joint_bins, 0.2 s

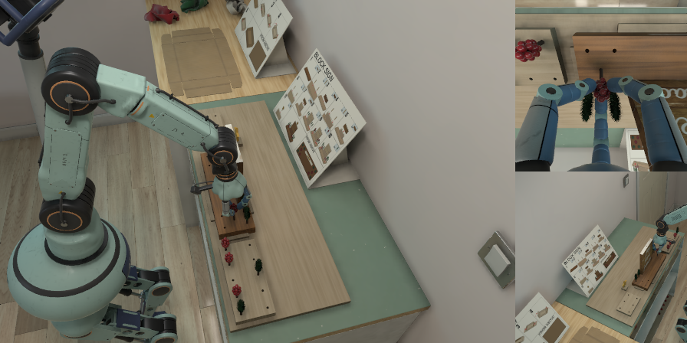R joints 6 3 120 2 42 -67, 385 -37 105, 9 0 -100, 50 87 5, 17, tips 0 -16 145, 15 9 146, -14 8 145. Torso joints 227. Base. Camera 257 -720 1033, 18 64 -74, 97 -25 2

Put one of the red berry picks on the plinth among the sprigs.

128 129 129 128 126 128 4 128 128 128 129 127 128 128 128 128 128 128 128 128
